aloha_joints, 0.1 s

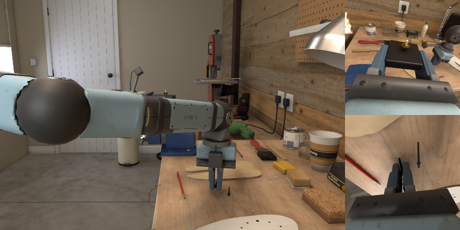R joints 72 70 -81 73 86 -81 -31, 601 -672 28, 0 0 -100, 56 -83 0, 6. L joints 71 -22 -77 48 -15 -11 78, 685 -392 202, 56 -83 0, -83 -56 0, 55. Torso joints 280. Camera 32 -1099 341, 69 70 -19, 72 -70 -1
[1.239, -0.378, -1.343, 0.830, -0.256, -0.189, 1.361, 0.59, 1.251, 1.219, -1.407, 1.275, 1.507, -1.411, -0.542, 0.07, 0.280]

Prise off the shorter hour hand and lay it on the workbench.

[1.238, -0.377, -1.342, 0.832, -0.257, -0.189, 1.360, 0.48, 1.227, 1.211, -1.409, 1.265, 1.504, -1.383, -0.543, 0.00, 0.280]
